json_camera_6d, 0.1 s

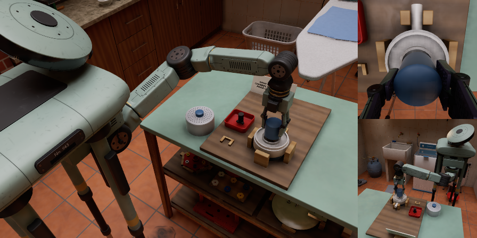R 331 25 1021, 10 75 66, 79 35 -51, 54. Camera 1696, -10 -75 -66
{"arm": {"position": [0.331, 0.025, 1.021], "rotation": [0.606, -0.570, 0.555, 0.790, 0.345, -0.507], "gripper": 0.054}}

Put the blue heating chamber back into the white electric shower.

{"arm": {"position": [0.333, 0.031, 1.026], "rotation": [0.606, -0.567, 0.558, 0.795, 0.424, -0.433], "gripper": 0.041}}
